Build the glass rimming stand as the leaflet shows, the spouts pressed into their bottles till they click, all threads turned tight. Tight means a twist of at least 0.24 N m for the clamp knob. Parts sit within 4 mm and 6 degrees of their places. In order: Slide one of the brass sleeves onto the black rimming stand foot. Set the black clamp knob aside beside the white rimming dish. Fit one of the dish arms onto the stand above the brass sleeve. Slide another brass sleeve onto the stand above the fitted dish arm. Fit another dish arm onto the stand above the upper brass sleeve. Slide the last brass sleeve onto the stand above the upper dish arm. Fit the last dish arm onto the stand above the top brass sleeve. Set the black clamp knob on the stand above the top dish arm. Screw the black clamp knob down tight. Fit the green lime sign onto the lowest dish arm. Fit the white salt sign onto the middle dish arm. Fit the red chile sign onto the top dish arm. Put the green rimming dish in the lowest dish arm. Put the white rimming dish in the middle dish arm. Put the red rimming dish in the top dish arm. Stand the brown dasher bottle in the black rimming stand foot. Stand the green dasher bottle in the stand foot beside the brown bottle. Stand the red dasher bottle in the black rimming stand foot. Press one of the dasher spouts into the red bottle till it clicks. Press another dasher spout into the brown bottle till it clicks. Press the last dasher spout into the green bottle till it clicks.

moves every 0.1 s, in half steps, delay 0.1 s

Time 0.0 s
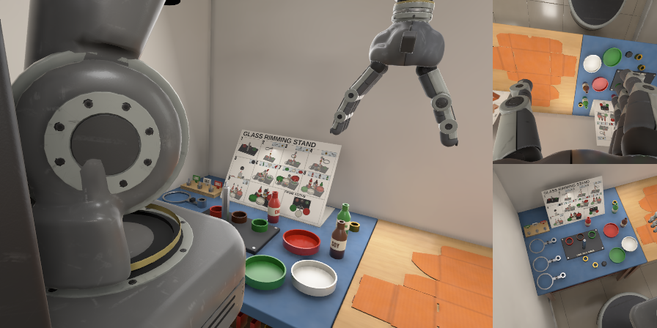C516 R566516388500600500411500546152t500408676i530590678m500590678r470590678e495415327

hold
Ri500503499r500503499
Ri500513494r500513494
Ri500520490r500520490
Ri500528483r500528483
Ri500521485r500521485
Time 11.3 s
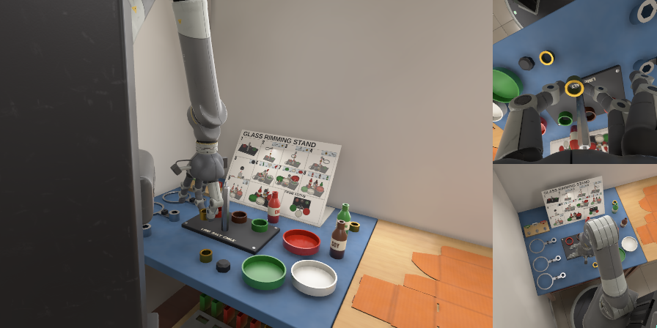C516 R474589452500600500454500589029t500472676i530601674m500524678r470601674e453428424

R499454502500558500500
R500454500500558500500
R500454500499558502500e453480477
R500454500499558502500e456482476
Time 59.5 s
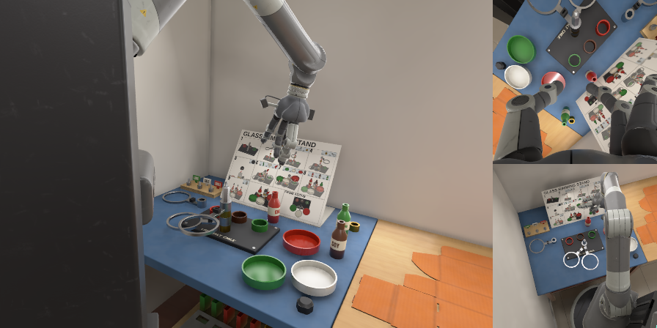C516 R532555475481598500498499600042t500466676i530623659m500532678r470624657e477438422

R584520510501562498500
R582518511501560498500
R580520510501560498500
R583520509502562497500
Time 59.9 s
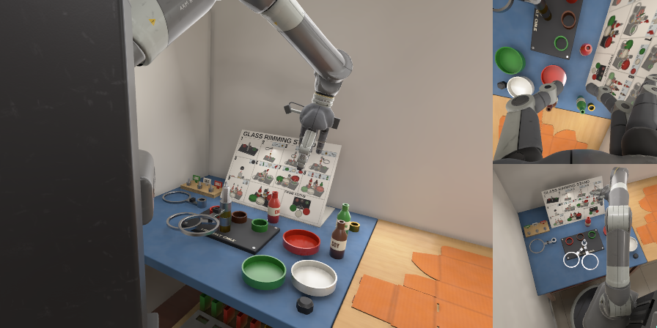C516 R551559478483598508544500590042t500466676i530623659m500532678r470624657e486447427

R584520510502562497500
R582520511501562498500
R582520511499562497500
R582520511499562497500
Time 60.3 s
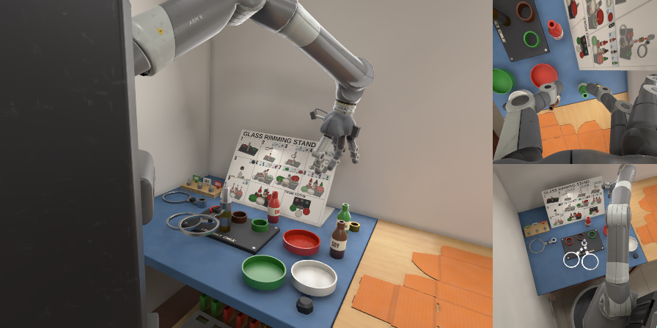C516 R569564480489598514581500558042t500466676i530623659m500532678r470624657e494459430

R582520511501562498500
R582522511501562498500
R579524512502562497500
R566532511502562497500
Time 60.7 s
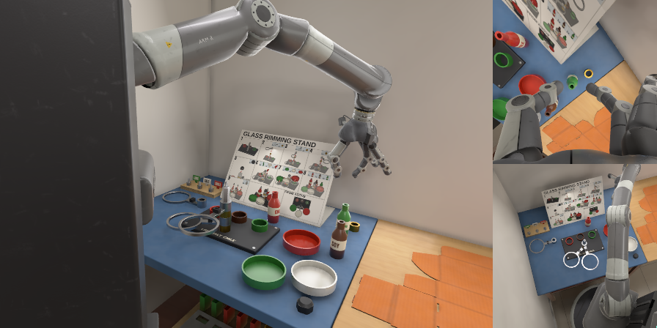C516 R588569483497599517599501513042t500466676i530623659m500532678r470624657e502475432

R552542510501562498500
R538556506501562498500
R523570504499562497500
R510578503499562497500
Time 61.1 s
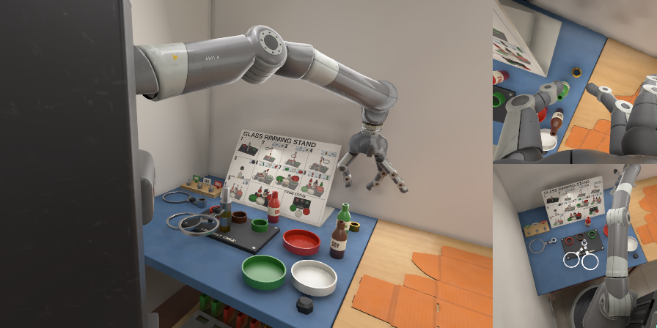C516 R596581484505599516594501465042t500466676i530623659m500532678r470624657e505489434

R501582503501560498500
R499580502501554498500
R499570502499546497500
R499554502499528497500
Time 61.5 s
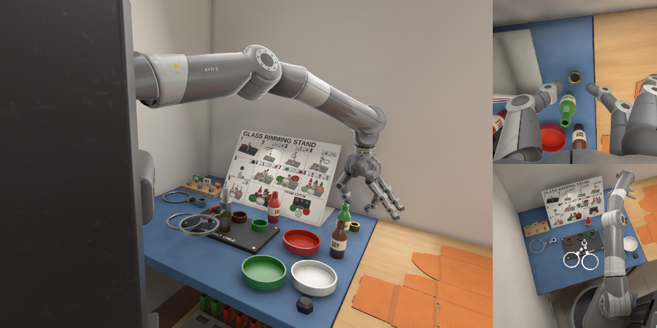C516 R597598484511599512571500430042t500466676i530623659m500532678r470624657e503498439

R500538500501510498500
R501520498501502498500
R500504500
hold
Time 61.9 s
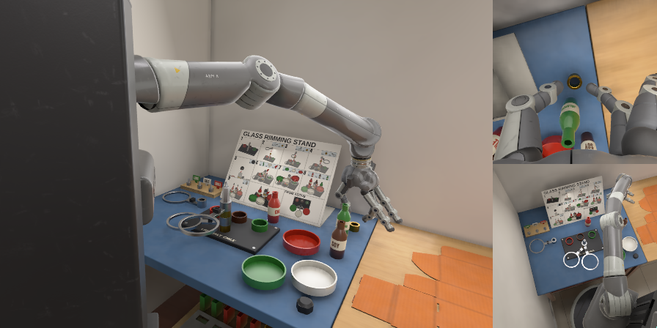C516 R597604484512599511568500427042t500466676i530623659m500532678r470624657e503501439

hold
hold
hold
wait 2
R500502500
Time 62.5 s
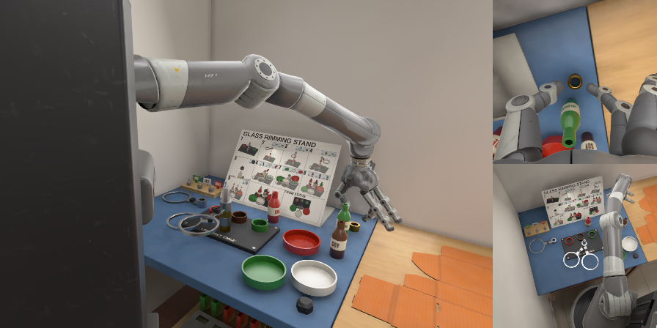C516 R597603485513599511568500427042t500466676i530623659m500532678r470624657e503501439

R499512497
R499524497
R499534497500502500500
R501538498
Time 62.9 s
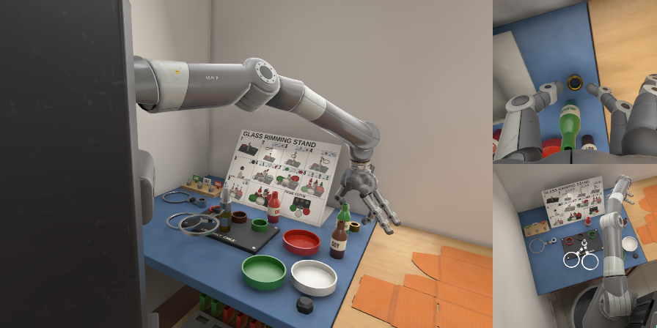C516 R596608484512599511568500426042t500466676i530623659m500532678r470624657e504504439

R501532498
R499522497t500505500i500502498m500496500
R500512500
Rt500505500m500496500
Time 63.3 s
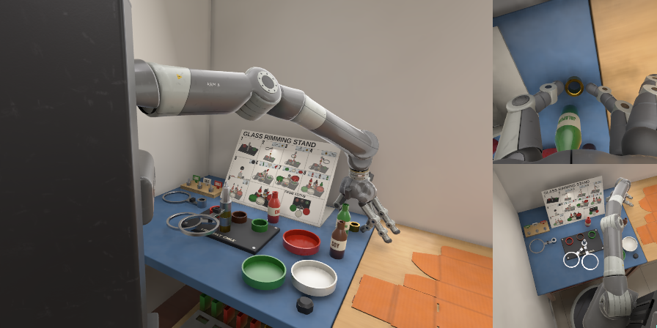C516 R597614484513599511567500426037t500469676i530622659m500529678r470624657e505508438

Rt500505500m500496500
Rt500505500m500496500
Rt500501500m500499500
Rt500504498i500502498m500494498r500498502
R500496500t500507497i500498502m500489496r500493506
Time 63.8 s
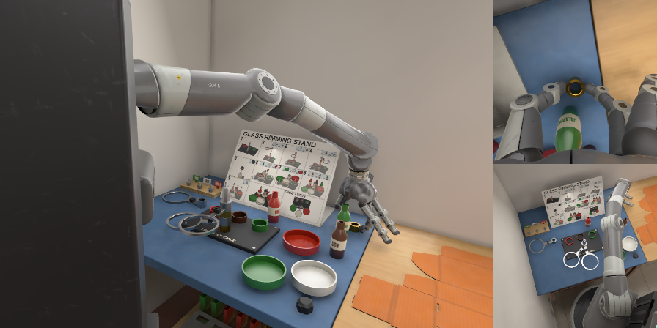C516 R597614484513599511567500426032t500472676i530622660m500528678r470624657e505508438

R498478499500498500500t500509497i500494505m500486496r500493506
R498454499500494500500i500492507m500487496r500492506
R500428500500480500500i500491507r500492506
R500408500500464500500i500493505r500492506
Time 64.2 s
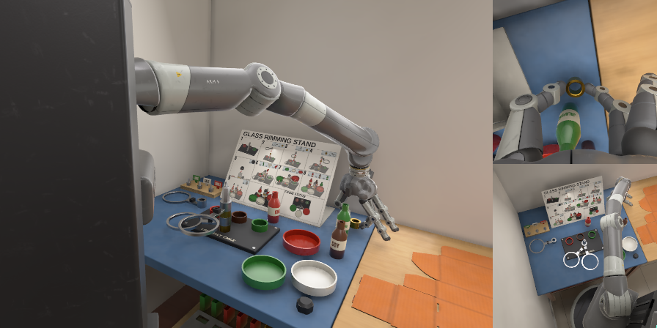C516 R596607484512599512571500429030t500473676i530615665m500526678r470616664e504501439

R497398498500452500500i500495503r500492505
R489400496499446502500r500492505e494434487
R467414492499442502500i500496502r500492505e485428494
R444430492499440502500i500494503r500492505
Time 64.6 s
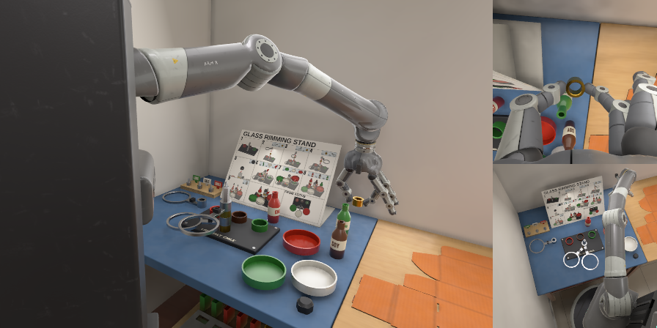C516 R595585484508598516592499460030t500473676i530608670m500526678r470606670e502484437

R422452491499442502500i500493504r500493504
R406470486499444502500i500493503r500496502
R399482487499446502500i500494503r500498501
R399484487499448502500i500495502r500498501
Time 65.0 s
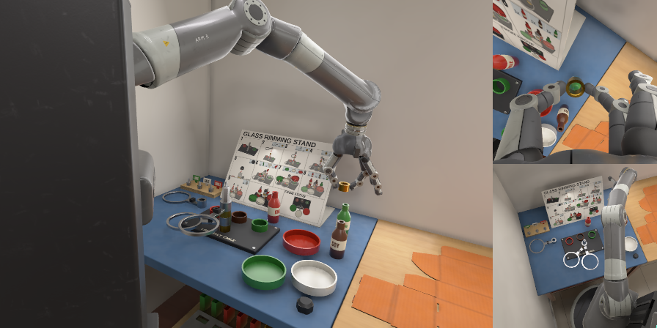C516 R576576481500598518600499504030t500473676i530600674m500526678r470599675e492463435

R397486486498448503500i500496502
R397486486496448502500
R399486487497448501500
R399486487499448502500
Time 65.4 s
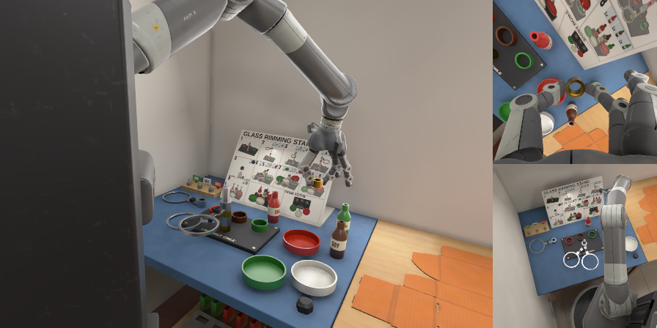C516 R554573478494599516590499543030t500473676i530595676m500526678r470598675e483448430

R400486485498448503500
R399486487498448503500
R398486488499448502500
R396486487499448502500
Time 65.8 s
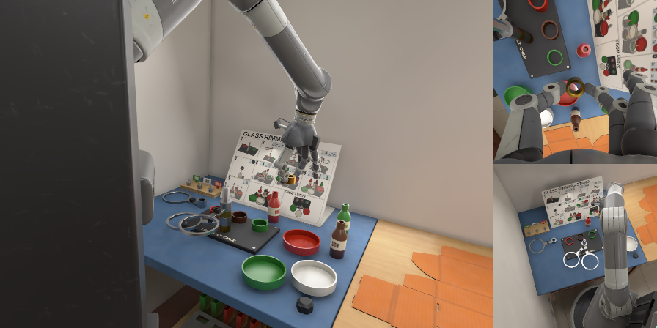C516 R531570474488598512566499575030t500473676i530595676m500526678r470598676e474437425

R397486486497448501500
R399486487497448501500
R399486489499448502500
R400486488499448502500
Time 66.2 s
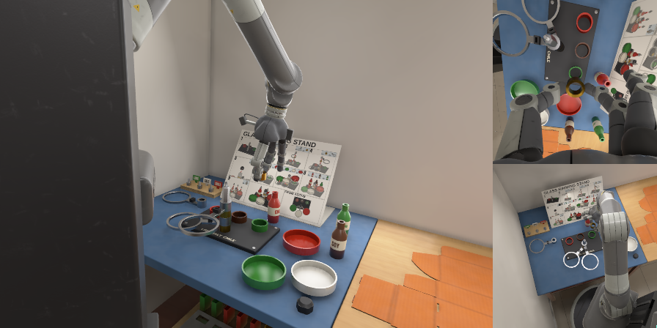C516 R508567471484599506532499595030t500473676i530595676m500526678r470598676e465429419

R410488487497454501500
R423492492497462501500
R451506497499476502500
R476520497499488502500
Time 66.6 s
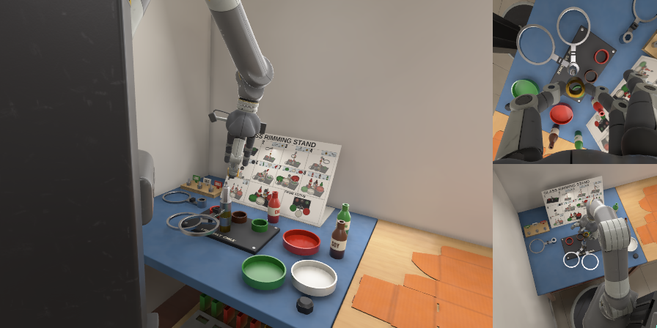C516 R490565468484599500499500600030t500473676i530595676m500526678r470598676e458425416

R494516499499496502500
hold
hold
hold
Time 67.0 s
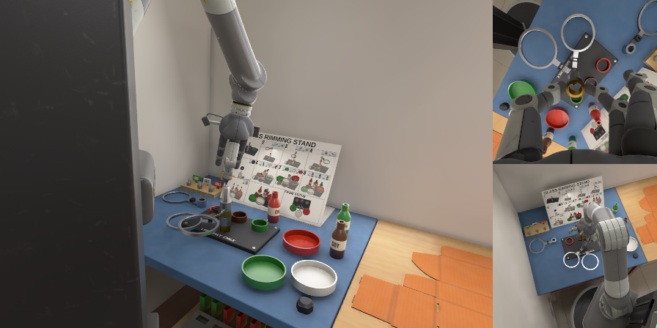C516 R488567468483599499496500600030t500473676i530595676m500526678r470598676e459425417

hold
hold
hold
R500514496502500501500
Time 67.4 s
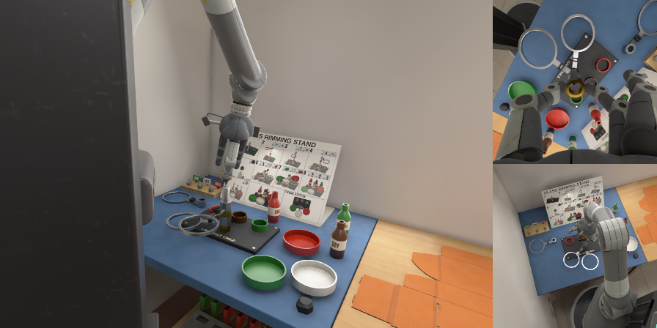C516 R488567468483599499496500600030t500473676i530595676m500526678r470598676e459425417

R501528494503498502500
R502530497
R501526498
R498526499
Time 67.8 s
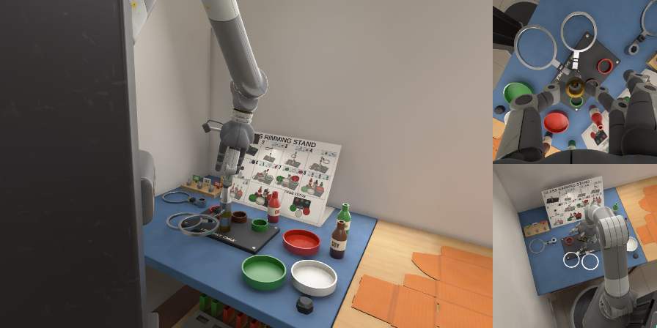C516 R488573467482598500495499600030t500473676i530595676m500526678r470598676e462428419

R500528500
R500540500
R500548500
R500540500
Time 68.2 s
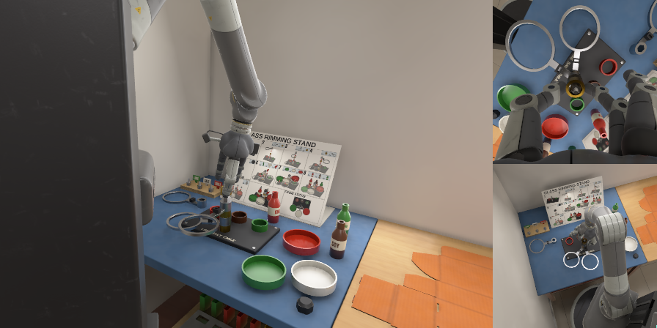C516 R488582467482598500495499600030t500473676i530595676m500526678r470598676e466432424

R500524500501500498500
R500510500
hold
R500502500
